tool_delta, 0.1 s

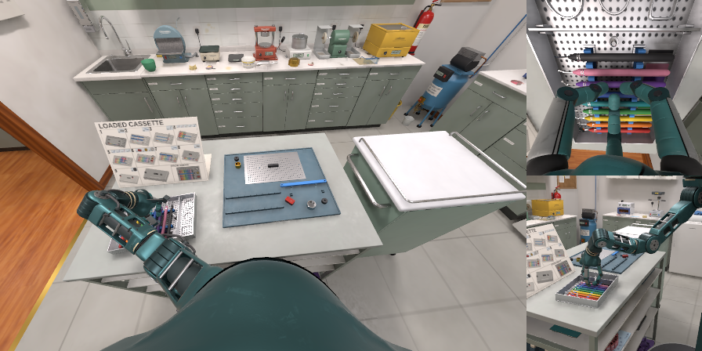R -434 654 309, -1 100 1, -31 1 -95, 15, tips 0 -19 152, 16 9 152, -8 5 152. Base. Camera 694, 0 78 63, 100 0 0

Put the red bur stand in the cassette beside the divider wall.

R502501506499501500505t500500499i507504501m500500501 B500500500
